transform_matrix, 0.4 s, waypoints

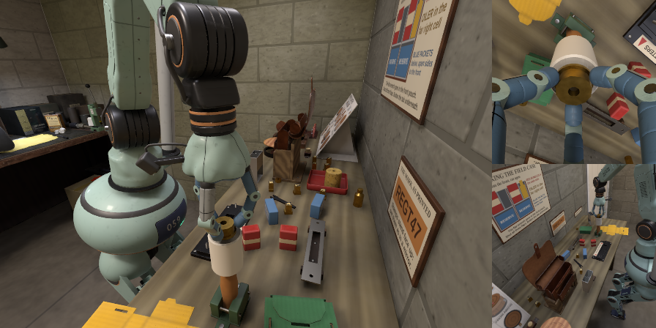R 340 -211 205, 0 0 -100, -11 99 0, 33, tips 0 -24 147, 21 12 147, -21 12 147. Base. Camera 482 -467 430, -33 86 -40, 94 35 -3
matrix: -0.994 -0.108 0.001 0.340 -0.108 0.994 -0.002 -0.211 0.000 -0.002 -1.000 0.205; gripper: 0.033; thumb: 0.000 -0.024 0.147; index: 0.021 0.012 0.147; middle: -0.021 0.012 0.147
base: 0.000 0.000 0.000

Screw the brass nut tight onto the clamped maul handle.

matrix: -0.951 -0.308 0.001 0.340 -0.308 0.951 -0.001 -0.211 0.000 -0.001 -1.000 0.205; gripper: 0.014; thumb: 0.000 -0.015 0.143; index: 0.009 0.005 0.141; middle: -0.008 0.005 0.142
